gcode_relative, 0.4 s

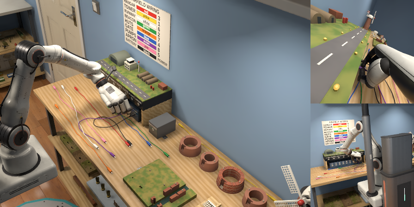R 635 26 34, 25 -20 -95, -1 -98 21, 0, tips 24 55 154, 26 80 157, 9 64 89, -14 61 80, -31 59 72. Base. Camera -134 -1266 1181, 48 65 -59, 80 -60 0

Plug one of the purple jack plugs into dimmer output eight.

G91 G1 X-3.2 Y-0.4 Z-0.2 A0.0 B0.0 C0.0 S0.5
